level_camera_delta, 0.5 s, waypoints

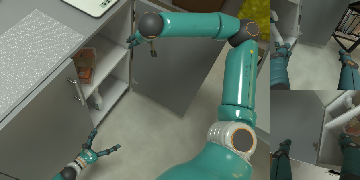R 75 654 608, 6 83 56, -94 23 -24, 126, tips 0 -75 145, 12 74 147, -12 74 146. L -97 1070 338, 62 23 75, 79 -25 -57, 126, tips 0 75 145, 12 -74 147, -12 -74 146. Camera 1408, 4 87 50, 100 -4 0

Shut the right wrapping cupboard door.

R585420534476497524500t500501500i500500500m500500501 L499500500500500500500t500500500i500499500m500500500
